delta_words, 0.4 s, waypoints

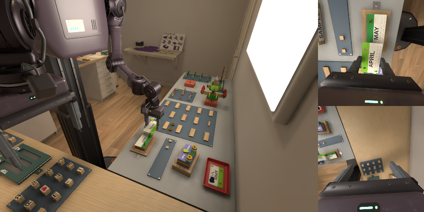R -216 230 231, 0 100 0, -51 0 -86, 110. L -19 521 641, 0 100 0, -91 0 42, 56. Base. Camera 595, 2 53 85, 100 -3 0

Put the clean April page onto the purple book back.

R right 0 tipaway 0 L left 37 down 5 near 59 ccw 3 close 2 B500500500
